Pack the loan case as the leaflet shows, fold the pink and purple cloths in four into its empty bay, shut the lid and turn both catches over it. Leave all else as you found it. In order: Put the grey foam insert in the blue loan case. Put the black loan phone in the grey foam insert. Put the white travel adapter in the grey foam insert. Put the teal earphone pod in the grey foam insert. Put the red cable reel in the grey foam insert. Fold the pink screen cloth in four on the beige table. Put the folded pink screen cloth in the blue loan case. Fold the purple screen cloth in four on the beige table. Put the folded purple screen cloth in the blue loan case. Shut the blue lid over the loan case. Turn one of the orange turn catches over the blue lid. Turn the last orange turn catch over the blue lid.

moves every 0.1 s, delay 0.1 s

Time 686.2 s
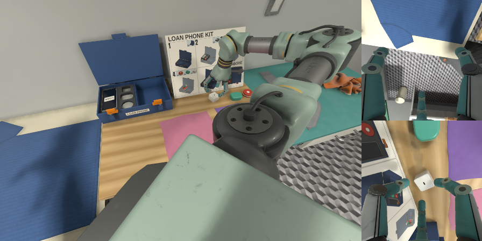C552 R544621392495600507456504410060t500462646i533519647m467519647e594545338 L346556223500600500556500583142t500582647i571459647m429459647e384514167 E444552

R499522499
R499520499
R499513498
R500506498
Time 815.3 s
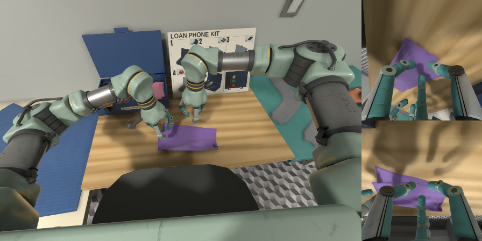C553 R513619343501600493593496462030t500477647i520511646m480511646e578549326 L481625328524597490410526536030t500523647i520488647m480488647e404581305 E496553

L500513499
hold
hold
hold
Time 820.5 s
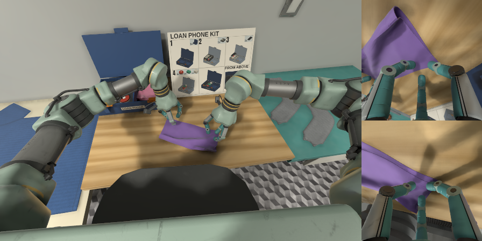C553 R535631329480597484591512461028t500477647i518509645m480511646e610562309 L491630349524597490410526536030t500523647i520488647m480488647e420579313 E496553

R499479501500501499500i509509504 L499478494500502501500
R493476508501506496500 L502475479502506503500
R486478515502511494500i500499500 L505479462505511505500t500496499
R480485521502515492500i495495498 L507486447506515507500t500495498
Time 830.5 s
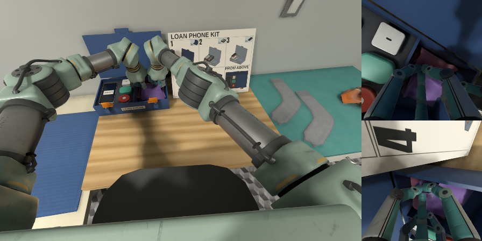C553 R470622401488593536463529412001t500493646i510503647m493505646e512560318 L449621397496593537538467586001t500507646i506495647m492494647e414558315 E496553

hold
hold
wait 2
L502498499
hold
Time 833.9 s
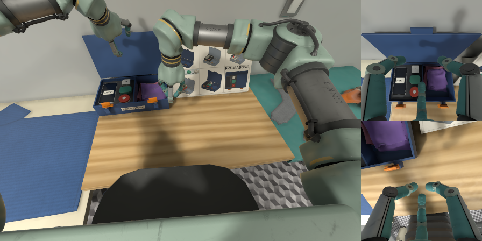C553 R491599351496600503587505451020t500482647i515509647m484509647e560540328 L438565395491574566580466549076t500546647i540477647m460477647e396525303 E496553

R506499486498485496500
hold
hold
hold
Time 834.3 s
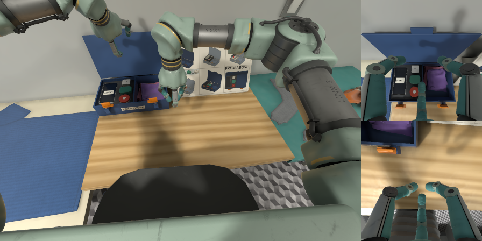C553 R493599347500600501594500467020t500482647i515509647m484509647e561539328 L438565395491574566580466549076t500546647i540477647m460477647e396526303 E496553

L501498499500500501500
hold
hold
hold
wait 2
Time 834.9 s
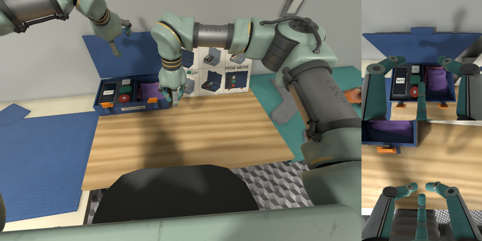C553 R493599347500600500594500466020t500482647i515509647m484509647e561539328 L438565395490574566580467549076t500546647i540477647m460477647e397525303 E496553

R502499498
hold
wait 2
L500499511
L498499524
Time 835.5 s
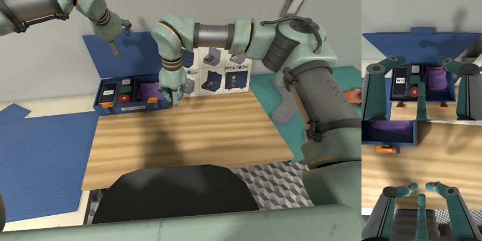C553 R493599347500600500594500466020t500482647i515509647m484509647e561539328 L438565395490574566580467549076t500546647i540477647m460477647e397525303 E496553

L496500539
R501499500 L494501545
L494500548
L494501545
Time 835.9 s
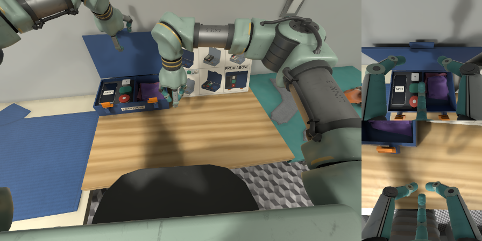C553 R493599347500600500594500466020t500482647i515509647m484509647e561539328 L436565408490575566580467549076t500546647i540477647m460477647e404527308 E496553

L496505533
L498512520
L499516508
L499518502
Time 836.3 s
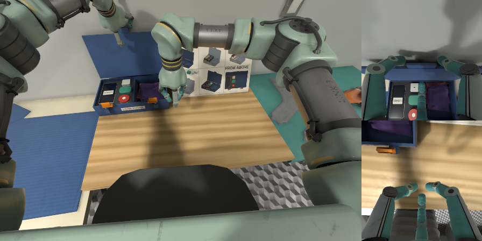C553 R493599347500600500594500466020t500482647i515509647m484509647e561539328 L435568419490575566580467549076t500546647i540477647m460477647e415531314 E496553

L500512500
L501506497
L502500491
L503498482
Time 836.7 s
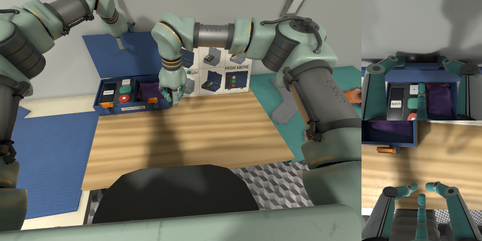C553 R493599347500600500594500466020t500482647i515509647m484509647e561539328 L435573420490574566580467549076t500546647i540477647m460477647e415534314 E496553

L505497471502500500500
L506497461
L507497452
L508497447499500500500
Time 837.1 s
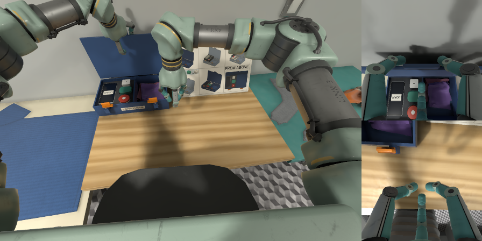C553 R493599347500600500594500466020t500482647i515509647m484509647e561539328 L436572410490573568580466549076t500546647i540477647m460477647e407533311 E496553

L509500444497500500500
L509505444495500499500
L508514446494500499500
L508520448495500499500
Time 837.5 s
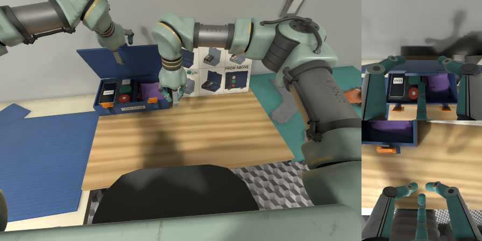C553 R493599347500600500594500466020t500482647i515509647m484509647e561539328 L438573392490575566580467550076t500546647i540477647m460477647e396529304 E496553

L508528452495500499500
L507534457495500500500m501501500
L506541464495500500500
L505544471496500500500
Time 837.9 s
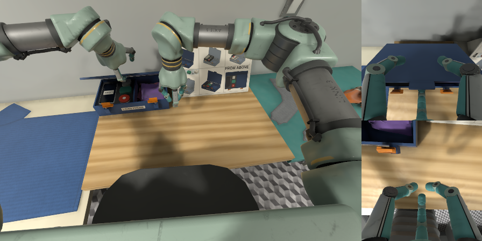C553 R493599347500600500594500466020t500482647i515509647m484509647e561539328 L441583377491578561580469551077t500546647i540477647m459476647e389531300 E496553

L505546478496500499500m502501500
L504544483496500499500
L503536488
L502528492
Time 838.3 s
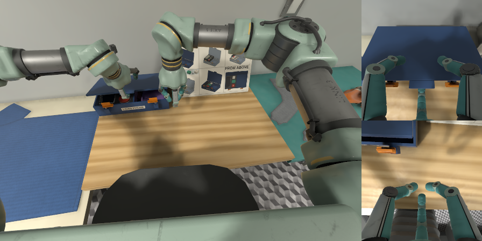C553 R493599347500600500594500466020t500482647i515509647m484509647e561539328 L442599369492581558580471553076t500546647i540477647m460476647e387538299 E496553

L502520495m502501500
L501516496
L501513497m501502500
L501511498
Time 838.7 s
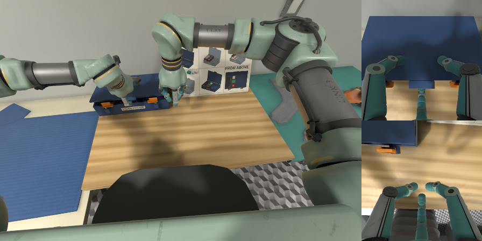C553 R493599347500600500594500466020t500482647i515509647m484509647e561539328 L442607368492582557580471553076t500546647i540477647m461477647e387544300 E496553

L501508499
L501506499
L501504499m501501499
L501503499
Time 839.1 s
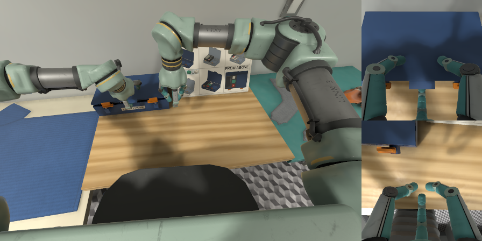C553 R493599347500600500594500466020t500482647i515509647m484509647e561539328 L442610368492582557580471553076t500546647i540477647m460478647e387546300 E496553

L501503499m501500499
L502503499m501500500
L502504499
L501504499
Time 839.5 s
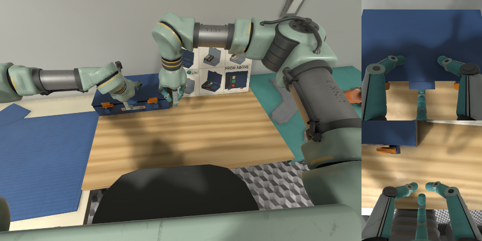C553 R493599347500600500594500466020t500482647i515509647m484509647e561539328 L442612368492582557580471553076t500546647i540477647m460477646e387547300 E496553

L501503499
L501502499
L501501499
hold
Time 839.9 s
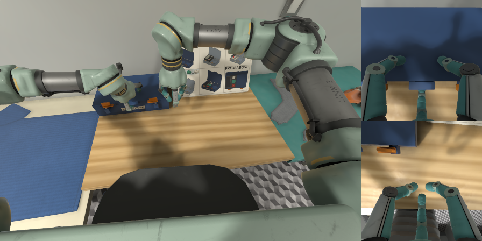C553 R493599347500600500594500466020t500482647i515509647m484509647e561539328 L442614368492582557580471553076t500546647i540477647m460477646e388548300 E496553

hold
Lm499500500
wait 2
R494500503 L502496492t500492500i493504500m507504500
R486502508 L503493485t500488500i490506500m510506500
R480503511 L502487481t500488500i490506500m510506500
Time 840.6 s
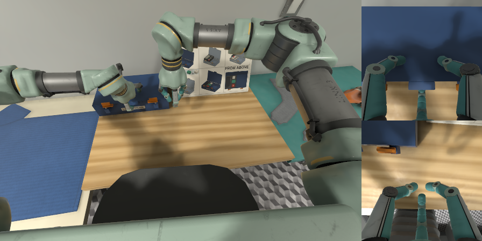C553 R493599347500600500594500466020t500482647i515509647m484509647e561539328 L442614367492582557580471553074t500545647i539477647m461478646e387548300 E496553

R478503512 L499482482499500500500t500488500i490506500m498499500
R478503512 L495476484498500500500t500488500i490506500m495497500
R478503512 L491473487496500500500t500488500i490506500
R479503513 L483477490489501499500t500489500i489506500
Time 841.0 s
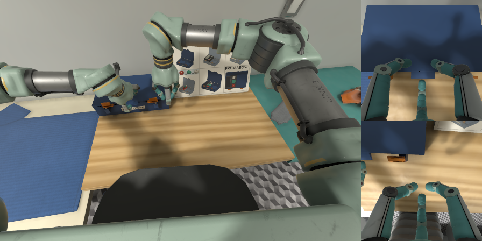C553 R486601352500600500594500466020t500482647i515509647m484509647e552540328 L442609362492582557580471553051t500529647i527484647m465480647e385545298 E496553

R479503513 L476484493482501498500t500494500i495503500
R479503513 L470492495476501497500t500496500i495503500
R478504512 L468496497474501497500t500496498i495503498m507504499
R479503512 L468499497473501497500t500485493i482511490m521512494
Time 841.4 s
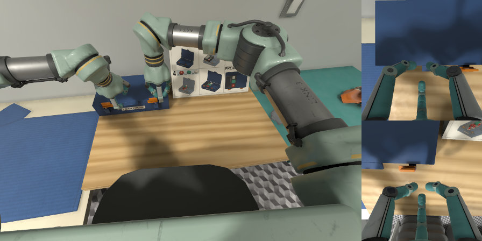C553 R478602357500600500594500466020t500482647i515509647m484509647e542541328 L435604359494591542580479557039t500519647i518489647m463479647e381540294 E496553

R479503512 L469500497473502496500t500501500i499501500m506503500
R480503512 L472500497475502497500t500504502m508504501
R482503511 L477500497479502497500m506503503
R488502507 L486499498487501498500
